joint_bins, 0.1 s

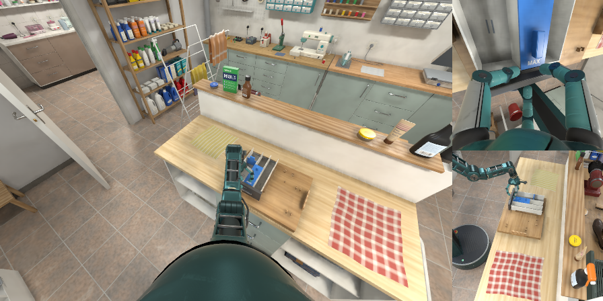R joints 5 34 64 -1 -77 144, 559 -105 113, -26 -37 -89, -84 -37 39, 42, tips 0 -25 151, 28 16 152, -27 15 153. Torso joints 837. Base. Camera 106 -2 869, 66 -2 -75, -3 -100 0

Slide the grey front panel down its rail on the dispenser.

128 127 133 128 124 128 80 128 128 128 128 128 128 128 128 128 128 128 128 128
